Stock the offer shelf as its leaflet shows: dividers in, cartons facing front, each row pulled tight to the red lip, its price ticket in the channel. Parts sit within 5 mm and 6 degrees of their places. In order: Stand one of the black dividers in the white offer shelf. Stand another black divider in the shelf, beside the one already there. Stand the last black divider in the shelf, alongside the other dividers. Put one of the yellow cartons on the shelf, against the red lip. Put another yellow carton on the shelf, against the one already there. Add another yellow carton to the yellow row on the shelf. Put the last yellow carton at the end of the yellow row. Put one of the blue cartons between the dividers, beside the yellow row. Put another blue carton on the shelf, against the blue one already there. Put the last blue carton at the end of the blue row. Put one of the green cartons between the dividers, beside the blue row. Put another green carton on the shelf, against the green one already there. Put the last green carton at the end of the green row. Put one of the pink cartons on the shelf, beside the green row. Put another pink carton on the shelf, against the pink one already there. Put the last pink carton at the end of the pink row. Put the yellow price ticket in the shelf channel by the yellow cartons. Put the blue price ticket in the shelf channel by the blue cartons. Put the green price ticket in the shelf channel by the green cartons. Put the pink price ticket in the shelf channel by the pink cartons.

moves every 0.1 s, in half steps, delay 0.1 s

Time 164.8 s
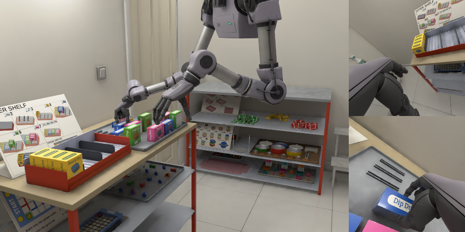C514 R427623695509599496417510555023t514519624i523572626m505544566r488541558l473538554e521551680 L497573525500600500597500523096t515512623i526395624m505394625r484394622l460398603e590555557

Rt503515497i499485496
R499488496m500501498r500501499l500501498
R498464490502506498500
R492436483504514497500
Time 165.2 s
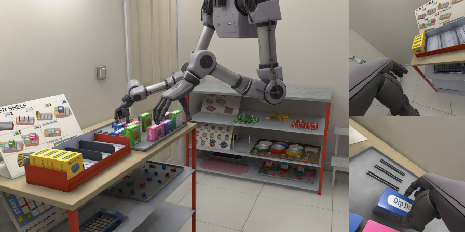C514 R427621695510599496418510556024t514519624i523572625m505544563r488543556l472539551e522551680 L497573525500600500597500523096t515512623i526395624m505394625r484394622l460398603e590555557

R484408473505522495500
R481394465507528492500
R480390461509530492500t503516497l500501500
R484404464509528492500
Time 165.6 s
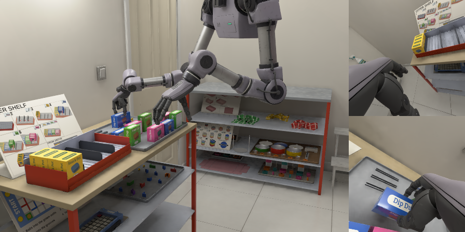C514 R424602689513599498429511569024t514519624i523572625m505545563r488543556l472540551e517550673 L497573525500600500597500523096t515512623i526395624m505394625r484394622l460398603e590555557

R488426474505522493500
R493452485503514495500
R495478495
hold
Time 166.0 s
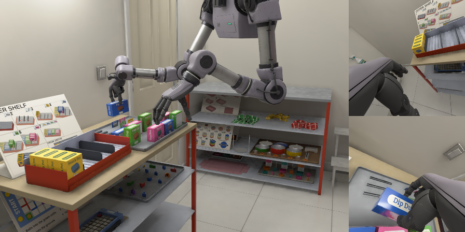C514 R422589684516599499439510579024t515519624i523572625m505545563r488543556l472540551e511547668 L497573525500600500597500523096t515512623i526395624m505394625r484394622l460398603e590555557

hold
hold
hold
B501501501
B503506505
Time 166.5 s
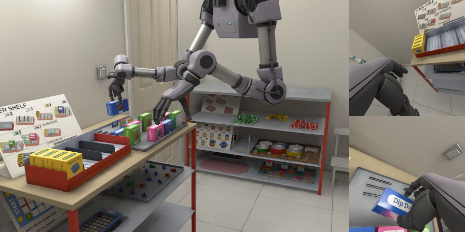C514 R422588684516599499439511579024t515519624i523572625m505545563r488543556l472540551e511547668 L497573525500600500597500523096t515512623i526395624m505394625r484394622l460398603e590555557

B506517513
B510529523
B514541532
B518550539
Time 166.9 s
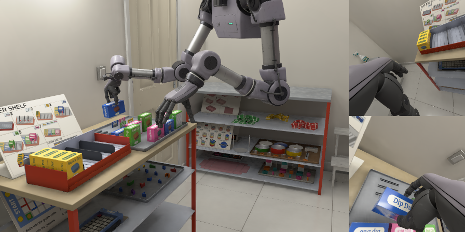C514 R418588668516599500436511576024t515519624i523572625m505545563r488543556l472540551e508547659 L500573513500600500596500528096t515512623i526395624m505394625r484394622l460398603e591555551

B520556544
B520559547
B521562550
B520560548
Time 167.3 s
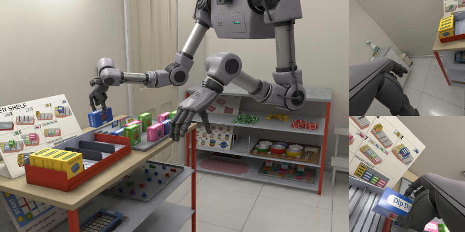C514 R410588614516599503425511565024t515519624i523572625m505545563r488543556l472540551e500547616 L515573473500600500591500542096t515512623i526395624m505394625r484394622l460398603e599555523

B519556544
B517550540
B515541533
B511532526
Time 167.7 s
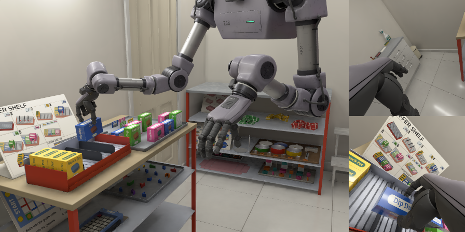C514 R409589575516599504418511557024t515519624i523572625m505545563r488543556l472540551e499547591 L529573447500600500586500552096t515512623i526395624m505394625r484394622l460398603e607555507

B507520517
B503508507
hold
hold
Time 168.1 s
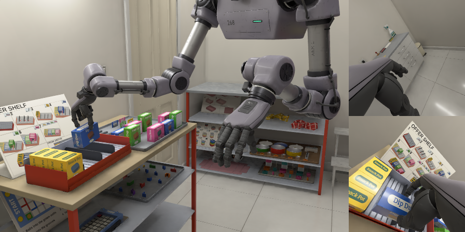C514 R410588562515599505416510553024t515519624i523572625m505545563r488543556l472540551e499547577 L535573438500600500583500555096t515512623i526395624m505394625r484394622l460398603e611555499

hold
R502500498
hold
hold
Rt504517497
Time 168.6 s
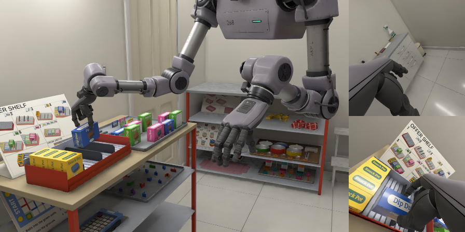C514 R410589562515599505416511553024t515519624i523572625m505545563r488543556l472540551e499547577 L535573438500600500583500555096t515512623i526395624m505394625r484394622l460398603e611555500

hold
hold
R500514498
R499532496
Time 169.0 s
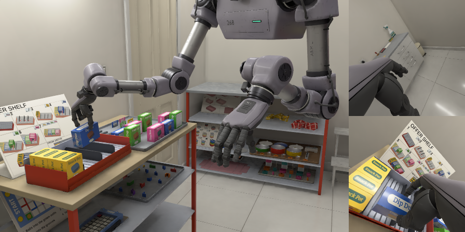C514 R410590562515599505416510553024t516519624i523572626m505545563r488543556l472540551e499547577 L535573438500600500583500555096t515512623i526395624m505394625r484394622l460398603e611555500

R501544496502500502500
R501550496
R501548496
R499542496
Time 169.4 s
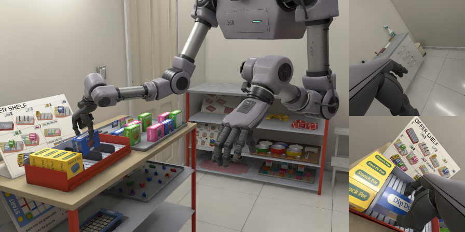C514 R410598561515599506416510553024t516519624i523572626m505545563r488543556l472540551e500547576 L535573438500600500583500555096t515512623i526395624m505394625r484394622l460398603e611555500

R496530493
R496524493498500500500
R500532500493502504500
R506544509487502507500
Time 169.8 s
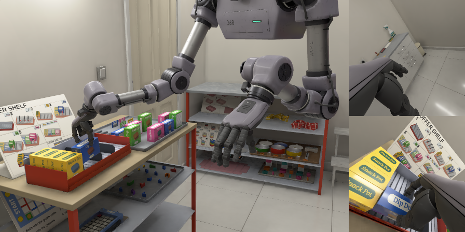C514 R410606560514599504416510554024t516519624i523572626m505545563r488543556l472540551e500547575 L534573438500600500583500555096t515512623i526395624m505394625r484394622l460398603e611555500

R511546512487500507500
R509538506489500504500t501513498i499488498
R507520503t500504499i499496499
R504506501t500499500i500501500
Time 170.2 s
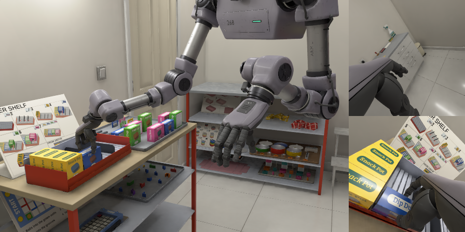C514 R411614561511599496416511553024t515519624i523572626m505545563r488543556l472540551e502549578 L535573438500600500583500555096t515512623i526395624m505394625r484394622l460398603e611555500

hold
Rt501499500
Rt501499500i500501500
Rt500497500i500503500
Rt500496500i500504500
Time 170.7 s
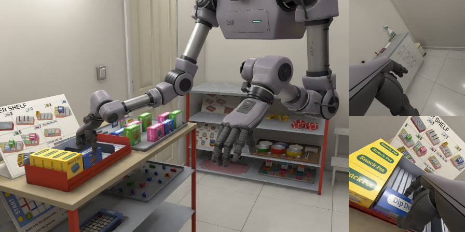C514 R412614561511599496416511553029t516516624i523575626m505545563r488543556l472540551e503549579 L535573438500600500583500555096t515512623i526395624m505394625r484394622l460398603e611555500

Rt500498500m500500501r500500501l500500501
Rm500499505r500499505l500499504
Rt500501500m500499506r500497506l501497505
Rm500500506r500498507l501498506
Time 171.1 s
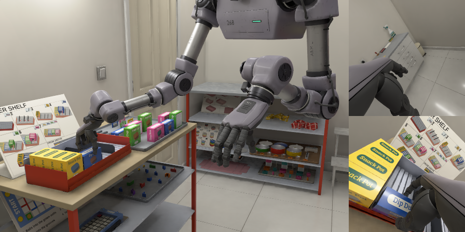C514 R412614561511599496416511553032t516514624i523578626m505544567r488541560l473539554e503549579 L535573438500600500583500555096t515512623i526395624m505394625r484394622l460398603e611555500

Rt499501500m500500506r500499505
Rm500500505l500500503
Rr500500502
R500496500m500500502
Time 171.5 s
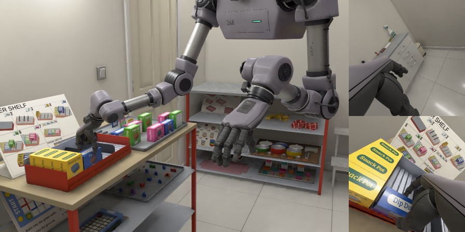C514 R412614561511599496416511553031t515515624i523578626m505544573r489540565l473538559e503549579 L535573438500600500583500555096t515512623i526395624m505394625r484394622l460398603e611555500

R500492500l500500501
R500488502
R500484502
R500480508500494502500t500497500i500503500
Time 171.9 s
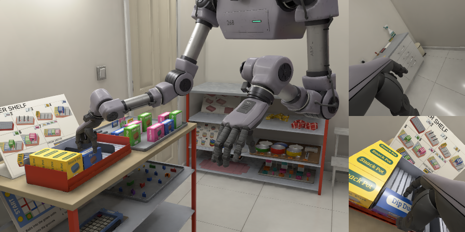C514 R412612561511599496416511553031t515515624i523578626m505544574r489540566l473538559e504549579 L535573438500600500583500555096t515512623i526395624m505394625r484394622l460398603e611555500

R500482518501486506500t500496500
R501484536502476510500t500497500i500503500
R503482553502466512500
R503480554502464512500
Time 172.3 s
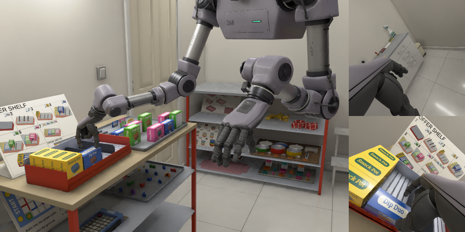C514 R412608567506600498409506541035t515512624i524581626m505544574r489540566l473538560e507551585 L535573438500600500583500555096t515512623i526395624m505394625r484394622l460398603e611555500

R503482542502472510500
R503488524499482506500
hold
hold
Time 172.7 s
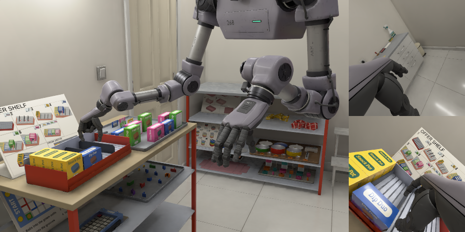C514 R412605575500600500403500524036t515512624i524581626m505544574r489540566l473538560e512553599 L535573438500600500583500555096t515512623i526395624m505394625r484394622l460398603e611555500

R500500498500500500500
hold
B498499499
B492496495
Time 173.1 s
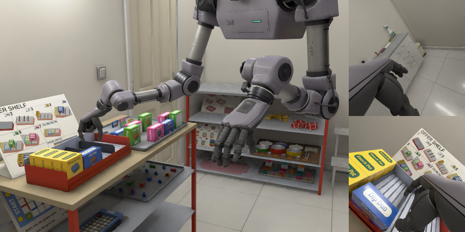C514 R412605575500600500403500524036t515512624i524581626m505544574r489540566l473538560e512553599 L535573438500600500583500555096t515512623i526395624m505394625r484394622l460398603e611555500

R500502502 B482491489
B472486484
B464481479
B456478474
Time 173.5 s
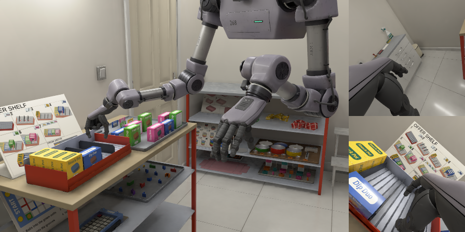C514 R419605592500600500404500528036t515512624i524581626m505544574r489540566l473538560e520553612 L536573450500600500586500551096t515512623i526395624m505394625r484394622l460398603e615555509

B450475471
B444473468
B440471466
B438471464
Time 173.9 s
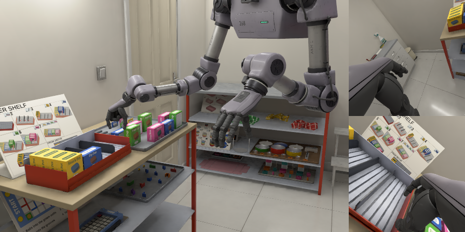C514 R437605629500600500407500537036t515512624i524581626m505544574r489540566l473538560e540553639 L540573477500600500590500543096t515512623i526395624m505394625r484394622l460398603e624555527

B438470463
B438470464
B441471466
B444473467
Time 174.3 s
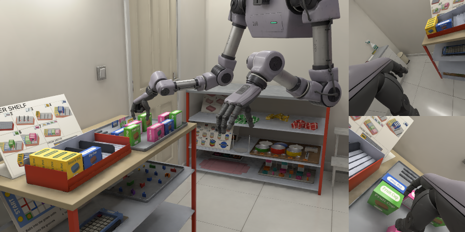C514 R462605668500600500412500547036t515512624i524581626m505544574r489540566l473538560e565553667 L548573506500600500594500533096t515512623i526395624m505394625r484394622l460398603e637555547

B451477471
B457479475
B465483479
B474487484
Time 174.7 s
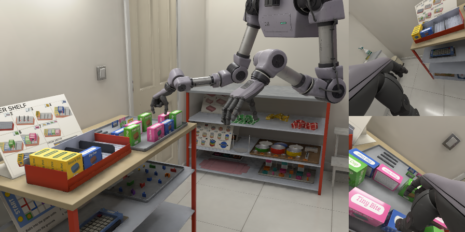C514 R481605692500600500415500553036t515512624i524581626m505544574r489540566l473538560e582553682 L555573524500600500596500527096t515512623i526395624m505394625r484394622l460398603e646555558

B482491489
B492496496
hold
hold
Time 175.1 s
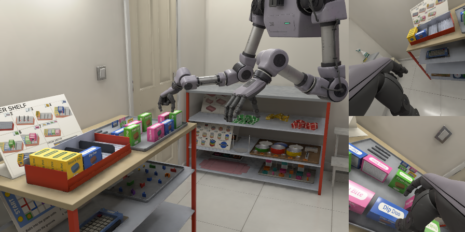C514 R488605700500600500417500555036t515512624i524581626m505544574r489540566l473538560e591553690 L558573531500600500597500524096t515512623i526395624m505394625r484394622l460398603e651555563

hold
hold
hold
R500520500
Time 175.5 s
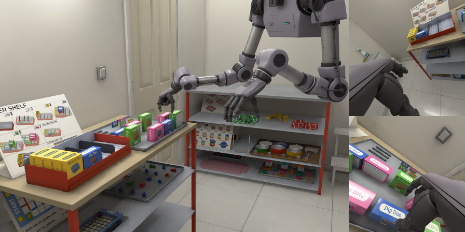C514 R488605700500600500417500555036t515512624i524581626m505544574r489540566l473538560e590553689 L558573530500600500597500524096t515512623i526395624m505394625r484394622l460398603e650555563

R500540502
R500554502
R500560502
R500558500
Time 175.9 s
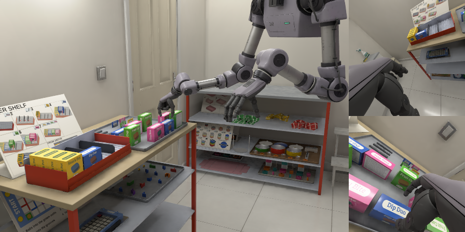C514 R488614700500600500417500555036t515512624i524581626m505544574r489540566l473538560e590553688 L558573530500600500597500524096t515512623i526395624m505394625r484394622l460398603e651555563

R500544500t500503500i500498500
R500526500t500506500i499495500
R500510500i499492500
R500504500t500504500i499495500
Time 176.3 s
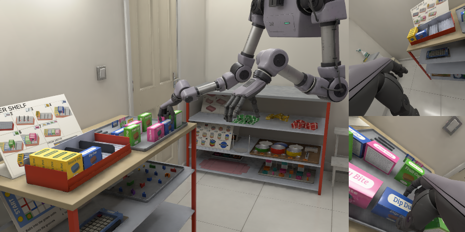C514 R488622700500600500417500555030t515515624i523578626m505544574r489540566l473538560e587553686 L558573530500600500597500524096t515512623i526395624m505394625r484394622l460398603e651555563

R500504500t500503500i499495500
Rt500503500i500501500
Rt500504500
R500500500i500495499
Rt501509499i499487498m500500497r500500498l500500498
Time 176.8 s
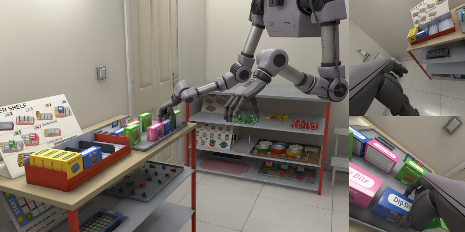C514 R488623700500600500417500555026t515519624i523576626m505544574r489540566l473538560e587552686 L558573530500600500597500524096t515512623i526395624m505394625r484394622l460398603e651555563

Rt501515497i498481496r500500497
Rt502517496m500500497l500500497
R500490500t502519496i498483496m500500497r500500497
R500470500t503518496m500500497r500500497l500500498
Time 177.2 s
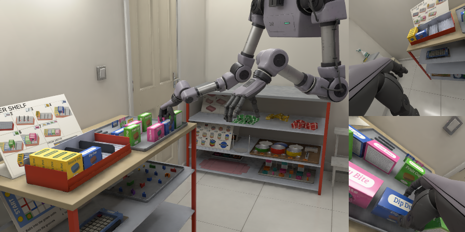C514 R488623700500600500417500555023t514520624i523572626m505544571r489540563l473538557e587552686 L558573530500600500597500524096t515512623i526395624m505394625r484394622l460398603e651555563

R500446500502500500500t503516497m500500497l500500498
R500424500t503515497i499484496m500500497r500500497l500500498
R495408497500504498500t503514497i499485496m500500497l500500498
R492404493499508494500t503513498i499486497m500500497r500501497l500501498
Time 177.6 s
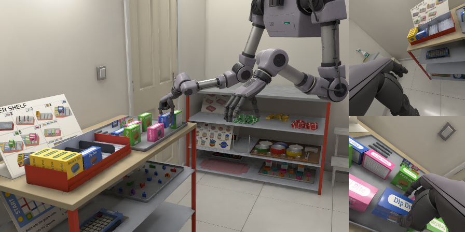C514 R488608700500600500417500556023t514520624i523572626m505544566r489540559l473538554e590553688 L558573530500600500597500524096t515512623i526395624m505394625r484394622l460398603e651555563

R482410483498518488500t503512498i499487497m500500497l500501498
R469424468496534478500t503513498r500501498l500501498
R458442456492546473500m500501498r500501499l500501498
R455460452490550471500
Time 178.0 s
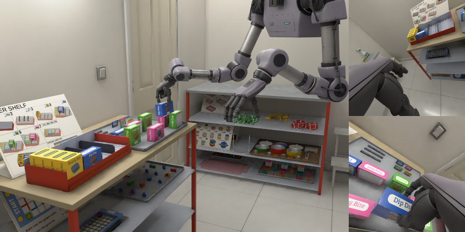C514 R483592694513599495432512572024t514519624i523572626m505544563r488542557l472539552e576549681 L558573530500600500597500524096t515512623i526395624m505394625r484394622l460398603e651555563

R463474459488544474500
R471482469490534480500
R484490481493522487500
hold
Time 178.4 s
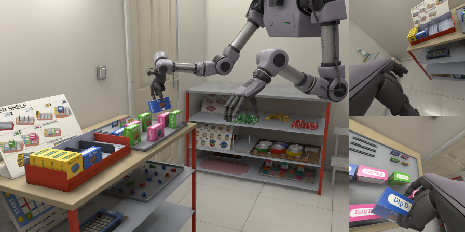C514 R478588687524596484454525585024t514519624i523572626m505545563r488542556l472540551e561541674 L558573530500600500597500524096t515512623i526395624m505394625r484394622l460398603e651555563

hold
hold
hold
hold
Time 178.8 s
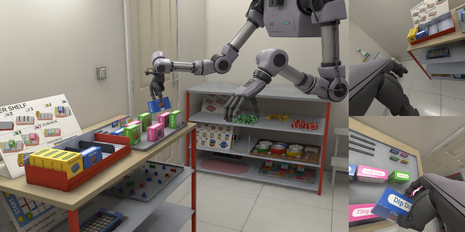C514 R477588687525595483456526586024t514519624i523572626m505545563r488542556l472540551e559539673 L558573530500600500597500524096t515512623i526395624m505394625r484394622l460398603e651555563

hold
R498500500
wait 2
R500500500
hold
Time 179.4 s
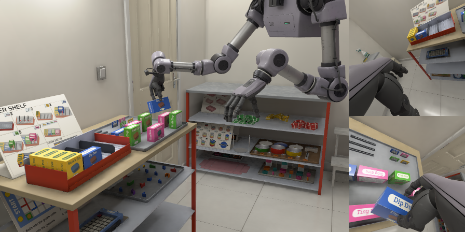C514 R477588687525595483456526586024t514519624i523572626m505545563r488542556l472540551e558539673 L558573530500600500597500524096t515512623i526395624m505394625r484394622l460398603e651555563

B501500501
B506500506
B516499515
B528498526
B540498536
